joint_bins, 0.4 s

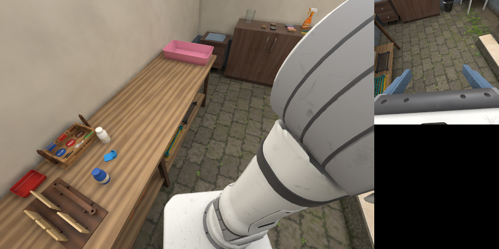R joints 81 -9 138 72 36 79, 253 -367 351, 63 -41 -66, -58 -82 -4, 110. Torso joints 484. Base. Head -5 50. Camera 8 152 760, 64 -6 -77, -9 -100 1

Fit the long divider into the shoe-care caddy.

124 125 131 128 124 130 255 128 163 128 169 128 128
